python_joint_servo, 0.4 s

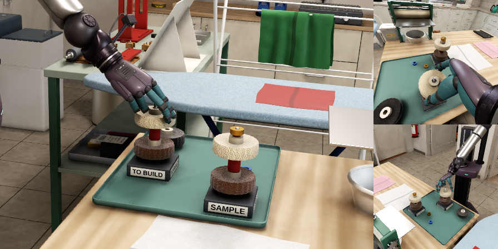R joints -71 30 -70 131 -35 -5 116, 505 27 157, 42 29 -86, 58 -82 1, 91, tips 14 -7 124, 24 99 126, 6 99 126, -10 42 58, -22 41 53. Torso joints 653. Camera 435 -1295 587, 10 94 -33, 99 -9 5
arm.servo_j([-1.234, 0.528, -1.213, 2.282, -0.613, -0.085, 2.025])
arm.gripper.move(0.091)
arm.move_thumb(0.014, -0.007, 0.124)
arm.move_index(0.024, 0.099, 0.126)
arm.move_middle(0.006, 0.099, 0.126)
arm.move_ring(-0.010, 0.042, 0.058)
arm.move_little(-0.022, 0.041, 0.053)
torso.move(0.653)

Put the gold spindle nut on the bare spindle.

arm.servo_j([-0.867, 0.375, -0.859, 2.031, -0.549, 0.248, 1.718])
arm.gripper.move(0.064)
arm.move_thumb(0.015, 0.003, 0.124)
arm.move_index(0.023, 0.092, 0.125)
arm.move_middle(0.006, 0.084, 0.125)
arm.move_ring(-0.010, 0.041, 0.066)
arm.move_little(-0.021, 0.040, 0.059)
